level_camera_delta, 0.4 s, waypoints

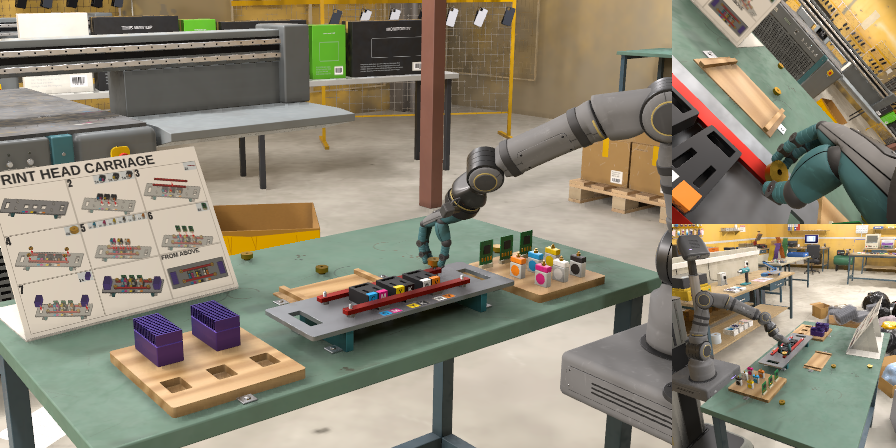R 179 491 1550, -3 100 -1, -57 -1 82, 22, tips 13 21 104, 21 54 105, 6 56 106. Base. Camera 1390, 0 26 97, 100 1 0

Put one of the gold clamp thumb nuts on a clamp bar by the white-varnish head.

R481501491501500497507t500497500i500504500m500504500 B500500500
